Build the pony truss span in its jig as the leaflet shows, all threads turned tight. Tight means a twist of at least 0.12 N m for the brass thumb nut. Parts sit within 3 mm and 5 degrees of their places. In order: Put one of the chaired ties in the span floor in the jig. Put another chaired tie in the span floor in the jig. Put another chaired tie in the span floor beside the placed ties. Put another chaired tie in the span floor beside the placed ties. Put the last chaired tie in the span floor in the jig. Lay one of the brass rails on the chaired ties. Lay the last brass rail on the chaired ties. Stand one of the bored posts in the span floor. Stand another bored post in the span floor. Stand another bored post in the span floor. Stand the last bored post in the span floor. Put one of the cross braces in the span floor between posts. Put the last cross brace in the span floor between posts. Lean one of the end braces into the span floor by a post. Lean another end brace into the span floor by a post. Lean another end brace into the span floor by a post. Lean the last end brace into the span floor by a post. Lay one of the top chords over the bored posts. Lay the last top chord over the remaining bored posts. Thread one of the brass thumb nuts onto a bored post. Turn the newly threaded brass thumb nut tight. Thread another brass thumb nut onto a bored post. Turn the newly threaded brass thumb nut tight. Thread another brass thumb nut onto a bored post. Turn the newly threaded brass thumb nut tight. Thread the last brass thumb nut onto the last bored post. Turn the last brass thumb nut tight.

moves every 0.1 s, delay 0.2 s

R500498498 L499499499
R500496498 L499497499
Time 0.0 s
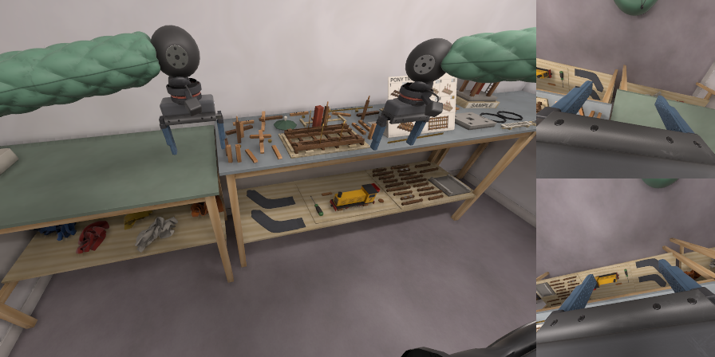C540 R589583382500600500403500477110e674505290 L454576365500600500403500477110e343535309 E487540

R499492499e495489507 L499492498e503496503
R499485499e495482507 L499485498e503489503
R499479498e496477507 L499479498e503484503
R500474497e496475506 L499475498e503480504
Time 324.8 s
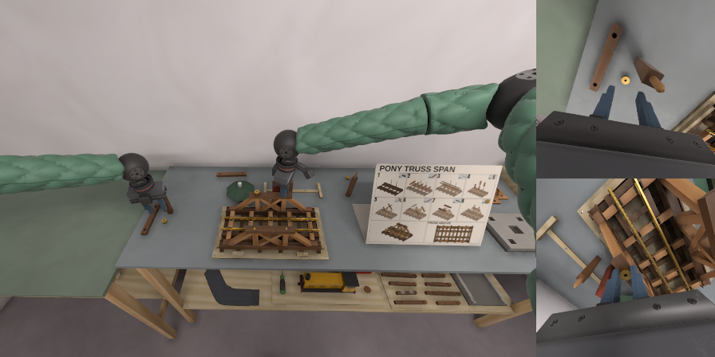C543 R514647381501600500444500417018e626544346 L395662373501600500597499525038e317552288 E501543

R501499499500554500500
R501499499501554500500
R501499499501556500500e497506502
R501499499500554500500
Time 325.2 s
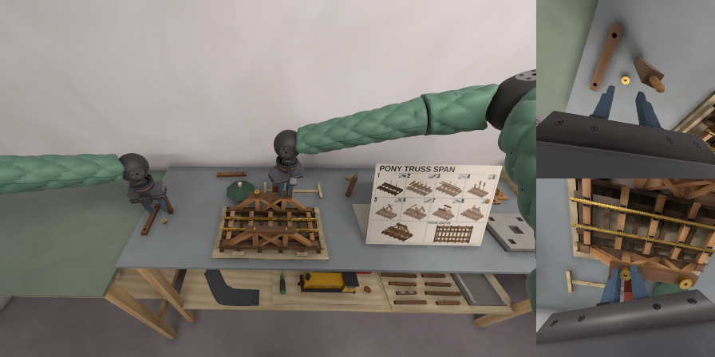C543 R514647381500600499402500482018e627545346 L395662373501600500597499525038e317552288 E501543

R501499499500555500500e495504503
R501498499500555500500
R501498499501551500500
R501498499501532500500e495505503
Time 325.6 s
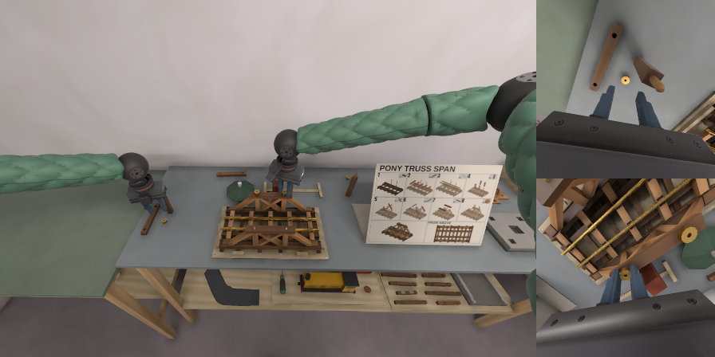C543 R514647381500600499419500558018e627545346 L395662373501600500597499525038e317552288 E501543

R501498499500512500500
hold
hold
R501498498500523500500
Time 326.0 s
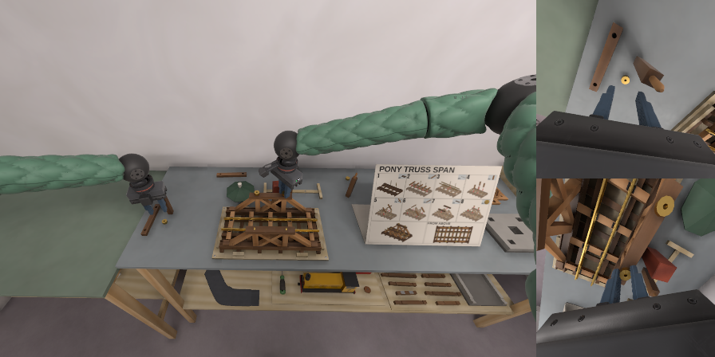C543 R514648381500600500437500578018e627546346 L395663372501600500597499525038e317553288 E501543

R501498498500541500500e497505502
R501499499500532500500
R501499499500512500500
hold
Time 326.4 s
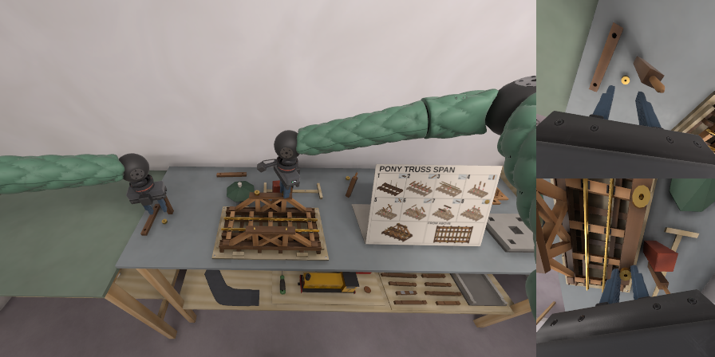C543 R514647381500600499470501595019e627546346 L395662372501600500597499525038e317552288 E501543

hold
R501498499501501500513 L501504499
L501511498
L501522498
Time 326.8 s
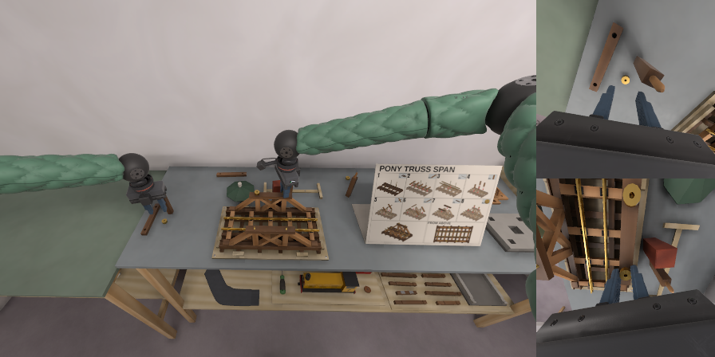C543 R514647381500600500472500596019e627546346 L395663373501600500597499525038e317553288 E501543

L501530498
L501531498
L501526499e508517514
L501517499e506516510
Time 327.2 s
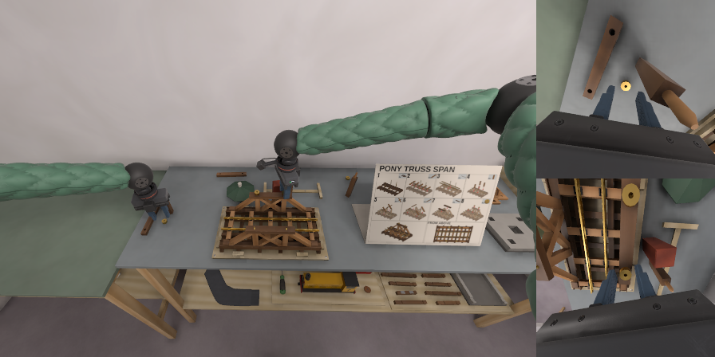C543 R514647381500600500473500596032e628546346 L395675372501600500597500525038e319557292 E501543

L501509498
L501502499
hold
hold
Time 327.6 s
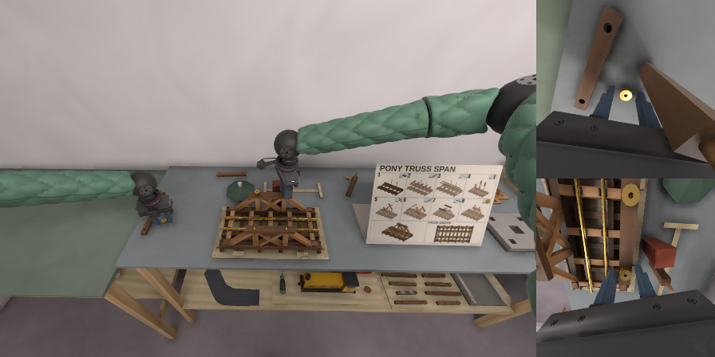C543 R514647381500600500473500596032e628546346 L395680372501600500597499525038e320560293 E501543

L501498499500500501462
hold
L501499499500500500500
hold
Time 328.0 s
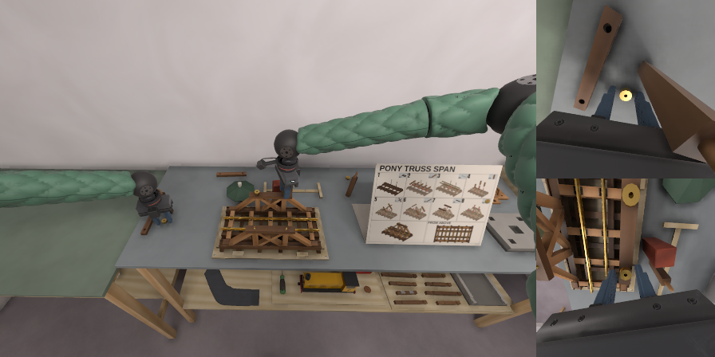C543 R514647381500600500473500596032e628546346 L395680372500600500597500525019e320560293 E501543

hold
hold
R500491499 L501493499
R502482498 L501485498
R509470495500497500500e507486495 L506472497500497500500
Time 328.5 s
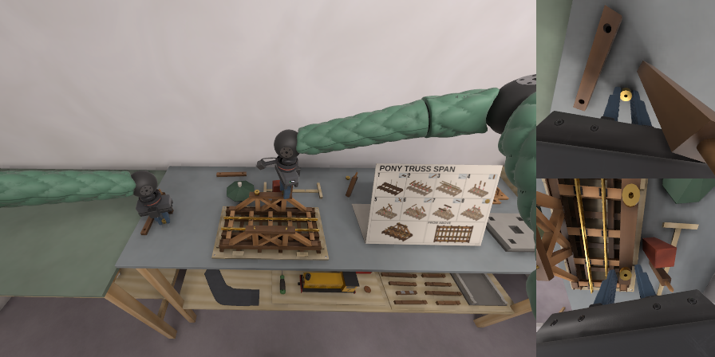C543 R514647381500600500473500596032e628546346 L395680372500600500597500525018e319560293 E501543

R519461492500494500500e517480488 L512461496500493500500
R533462487500491500500e528482480 L521458494500488500500
R544470483500487500500e537489473 L528461492500483500500
R550476481499485500500e542492468 L531466492499481500500
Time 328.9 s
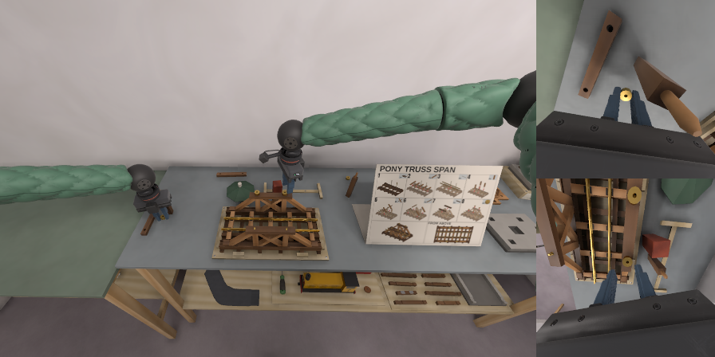C544 R520634379500600500467500594032e637538339 L399668371500600500595500531018e318556290 E501543

R553481480499484500500e541495465 L532472493499481500500
R553484480500484500500e541498462 L531477493499481500500
R552487479500484500500e538502461 L530479492500481500500
R553488479500484499500e538502458 L530480491500481500500
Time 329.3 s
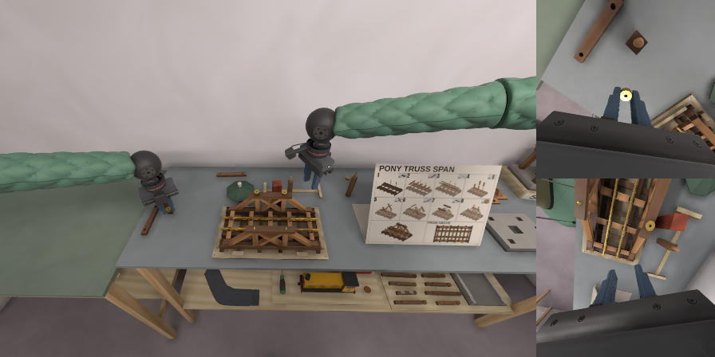C543 R540624372500600500447500585032e655534323 L411655369500600500583500556018e320553295 E501543

R554490479500484499500e537504455 L530482491500481500500
R554490479500484500500e534506453 L531483492500481500500
R554491478499484500500e534507450 L532484492500481500500
R554493479499484499500 L531486492500481500500
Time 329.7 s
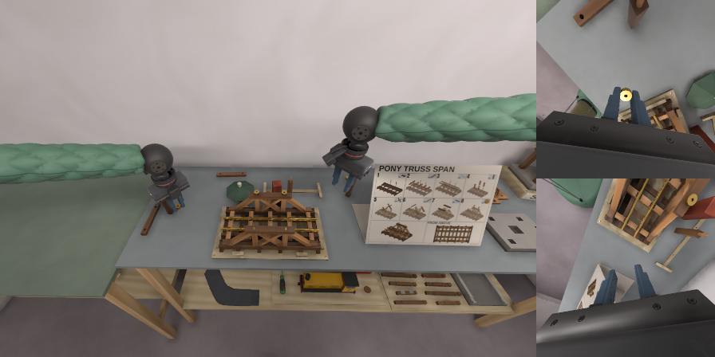C543 R562620363500600500429500570032e673536301 L423647366500600500564500577018e323551301 E501543

R554493479500484499500 L530487492500481500500
R554493479500484500500 L530487492499481500500
R553493479500484500500 L530488491499481500500e519495526
R551493480500484499500 L530488492500481500500
